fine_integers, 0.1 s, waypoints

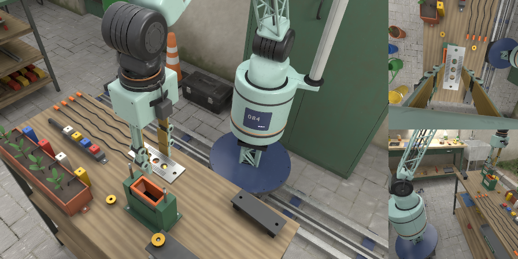R 796 -207 1104, -1 1 -100, -93 36 2, 55. Base. Camera 1239 35 1695, -67 -21 -71, -30 95 0
79574,-20736,110361,17747,-25879,-260,5524,0,0,0

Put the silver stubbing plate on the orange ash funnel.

81605,-22983,108244,17651,-25999,73,4187,-6,-27,1
